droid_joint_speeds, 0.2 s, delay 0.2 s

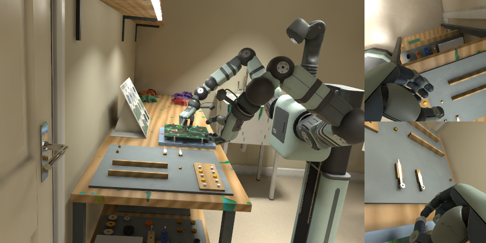R joints 155 32 -7 113 -10 -19 -64, 483 -268 92, 0 0 -100, 73 68 0, 2, tips 15 27 90, 15 47 92, 5 37 56, -8 35 50. L joints 145 72 68 93 84 -38 66, 473 335 267, 56 -79 -24, 14 -19 97, 25, tips 12 -21 105, 18 -58 106, 4 -58 106, -10 -58 102. Torso joints 622. Base. Camera 622 1201 500, -8 -97 -24, -99 5 9

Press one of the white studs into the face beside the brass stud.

[-0.13, 0.29, -0.26, -0.70, -0.16, -0.58, -0.24, 1.00, 0.006, 0.009, -0.007, 0.004, -0.006, -0.003, 0.000, 0.000, 0.000, 0.000, 0.005, -0.005, 0.00, 0.00, 0.00, 0.00, 0.00, 0.00, 0.00, 0.69, 0.000, 0.000, 0.000, 0.000, 0.000, 0.000, 0.000, 0.000, 0.000, 0.000, 0.000, 0.000, 0.000, 0.000, 0.000, 0.00]
